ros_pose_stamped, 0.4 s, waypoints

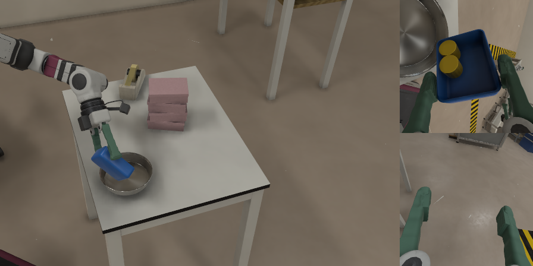R 449 -267 135, 84 40 -37, 44 -90 2, 100. L 430 286 139, 57 -49 -66, 63 -25 73, 90. Camera 962 -435 1071, -26 68 -69, 91 40 5
right_pose: {position: {x: 0.4488, y: -0.2667, z: 0.1351}, orientation: {x: -0.804, y: -0.192, z: -0.550, w: 0.119}}
right_gripper: {position: 0.1000}
left_pose: {position: {x: 0.4300, y: 0.2864, z: 0.1390}, orientation: {x: 0.779, y: 0.471, z: 0.130, w: 0.393}}
left_gripper: {position: 0.0904}

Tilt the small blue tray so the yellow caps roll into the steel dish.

right_pose: {position: {x: 0.4482, y: -0.2659, z: 0.1348}, orientation: {x: -0.804, y: -0.192, z: -0.550, w: 0.119}}
left_pose: {position: {x: 0.4373, y: 0.2896, z: 0.1310}, orientation: {x: 0.700, y: 0.559, z: 0.055, w: 0.441}}
left_gripper: {position: 0.0817}
